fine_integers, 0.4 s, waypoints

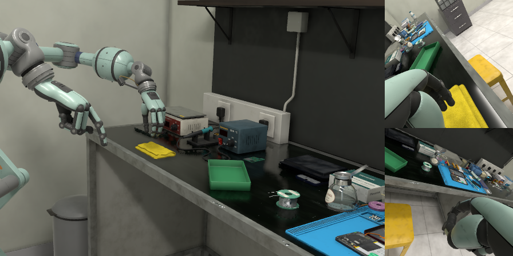R 488 -187 192, 1 0 -100, 100 9 1, 0, tips 33 78 94, 29 109 121, 5 40 64, -10 38 59. L 477 436 69, -1 0 -100, -72 70 1, 41, tips 15 -19 124, 24 -74 125, 7 -75 125, -10 -40 66. Camera 911 -1066 460, -18 95 -23, 98 20 4
48831,-18683,19241,21080,23178,105,0,3289,7800,9446,2872,10948,12137,539,4008,6390,-1004,3754,5865,47672,43637,6881,12168,-28806,-45,4053,1489,-1884,12443,2394,-7408,12528,650,-7465,12517,-998,-4000,6621

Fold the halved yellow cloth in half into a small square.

48842,-18685,19233,21081,23178,104,0,3289,7794,9443,2888,10917,12165,531,3986,6437,-1000,3766,5879,49682,41640,2203,11818,-28981,29,4026,1501,-1867,12414,2389,-7390,12525,644,-7463,12501,-1000,-4026,6599
